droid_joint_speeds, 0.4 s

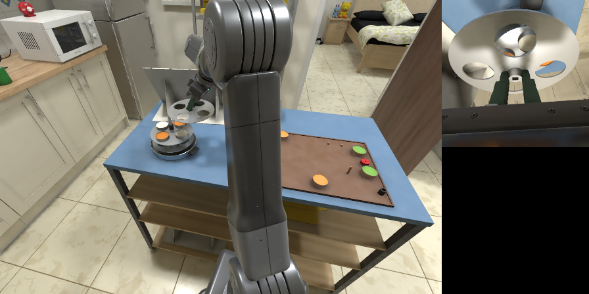R joints -38 32 66 26 64 121, 517 394 212, 0 50 -87, -100 1 0, 19. Torso joints 406. Base. Camera -90 32 616, 70 28 -66, 37 -93 0

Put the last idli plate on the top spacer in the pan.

[-0.36, 0.14, -0.14, -0.18, -0.21, 0.53, 1.00, 0.000, 0.000, 0.000, 0.000]
